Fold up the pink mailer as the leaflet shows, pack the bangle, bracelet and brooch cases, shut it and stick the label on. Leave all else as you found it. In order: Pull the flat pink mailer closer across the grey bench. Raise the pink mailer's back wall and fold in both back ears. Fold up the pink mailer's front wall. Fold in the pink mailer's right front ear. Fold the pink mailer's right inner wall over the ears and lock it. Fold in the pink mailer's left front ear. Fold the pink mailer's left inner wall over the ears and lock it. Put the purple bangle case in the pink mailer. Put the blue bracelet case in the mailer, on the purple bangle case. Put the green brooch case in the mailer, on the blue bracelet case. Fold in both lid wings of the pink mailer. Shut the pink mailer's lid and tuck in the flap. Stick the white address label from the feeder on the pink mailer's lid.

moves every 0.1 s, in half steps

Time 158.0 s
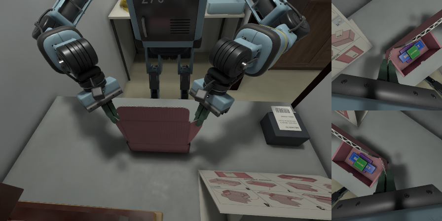C553 R455608324520594473426497433002e393570394 L521607318476594476436504577002e593568380

R511502512494536498500 L490504515496464502500
R511502512493536496500 L488504514496464502500
R512502510491536498500 L488504514495464503500
R512502510491536498500 L488506514496466505500
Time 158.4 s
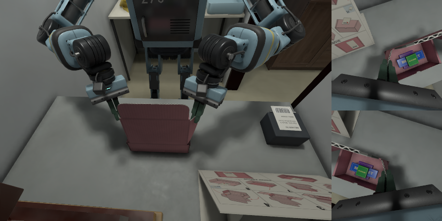C553 R457608326513592464410495456002e394574396 L520608321483592465417505555002e593572381

R512504510493536496500 L488506514496466505500
R514504509491536495500 L488506514496464505500
R514504509491534495500 L487506513493466505500
R514504509491534495500 L487508513495466506500e483514502
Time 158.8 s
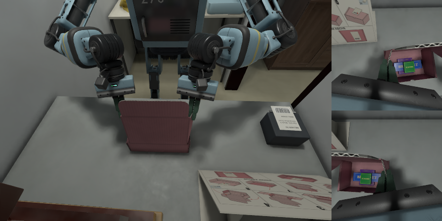C553 R460609329504590456402496483002e397578397 L517608324490589456405505531002e590576382

R515506510490534494500 L488508511494466508500
R514506509490534494500e522516502 L487508510494466508500
R515506507490534494500 L487508510492466509500
R515506507490532494500 L487510510492468509500
